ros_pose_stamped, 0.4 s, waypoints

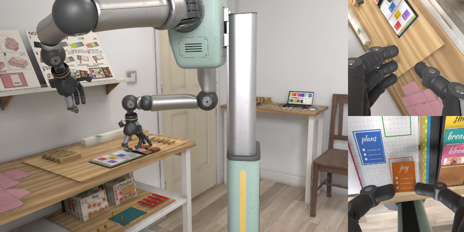R 409 -207 844, 0 -9 -100, -43 -90 8, 23, tips 0 -23 129, 23 94 136, 0 18 131, -23 93 137. L 490 154 1120, 7 -61 -79, -23 76 -60, 22, tips 0 21 145, 23 -19 146, 0 -19 146, -23 -19 147. Base. Camera -152 1266 1300, 23 -95 -19, -97 -23 -3
right_pose: {position: {x: 0.4088, y: -0.2067, z: 0.8443}, orientation: {x: 0.975, y: -0.218, z: 0.009, w: 0.044}}
right_gripper: {position: 0.0234}
right_thumb: {thumb_x: 0.0000, thumb_y: -0.0229, thumb_z: 0.1289}
right_index: {index_x: 0.0230, index_y: 0.0935, index_z: 0.1361}
right_middle: {middle_x: 0.0000, middle_y: 0.0183, middle_z: 0.1310}
right_ring: {ring_x: -0.0230, ring_y: 0.0931, ring_z: 0.1367}
left_pose: {position: {x: 0.4901, y: 0.1539, z: 1.1204}, orientation: {x: 0.122, y: -0.939, z: 0.322, w: 0.006}}
left_gripper: {position: 0.0223}
left_thumb: {thumb_x: 0.0000, thumb_y: 0.0211, thumb_z: 0.1451}
left_index: {index_x: 0.0230, index_y: -0.0187, index_z: 0.1462}
left_middle: {middle_x: 0.0000, middle_y: -0.0189, middle_z: 0.1461}
left_ring: {ring_x: -0.0230, ring_y: -0.0188, ring_z: 0.1467}
base: {forward: 0.0000, left: 0.0000, turn_left: 0.000}

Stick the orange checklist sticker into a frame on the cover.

right_pose: {position: {x: 0.4101, y: -0.2039, z: 0.8336}, orientation: {x: 0.975, y: -0.218, z: 0.010, w: 0.044}}
right_gripper: {position: 0.0086}
right_thumb: {thumb_x: 0.0000, thumb_y: -0.0209, thumb_z: 0.1277}
right_index: {index_x: 0.0230, index_y: 0.0932, index_z: 0.1363}
right_middle: {middle_x: 0.0000, middle_y: 0.0142, middle_z: 0.1291}
right_ring: {ring_x: -0.0230, ring_y: 0.0930, ring_z: 0.1368}
left_pose: {position: {x: 0.4899, y: 0.1541, z: 1.1205}, orientation: {x: 0.122, y: -0.939, z: 0.322, w: 0.006}}
left_gripper: {position: 0.0225}
left_thumb: {thumb_x: 0.0000, thumb_y: 0.0206, thumb_z: 0.1449}
left_index: {index_x: 0.0230, index_y: -0.0188, index_z: 0.1461}
left_middle: {middle_x: 0.0000, middle_y: -0.0194, middle_z: 0.1461}
left_ring: {ring_x: -0.0230, ring_y: -0.0187, ring_z: 0.1468}
base: {forward: 0.0001, left: -0.0001, turn_left: 0.000}
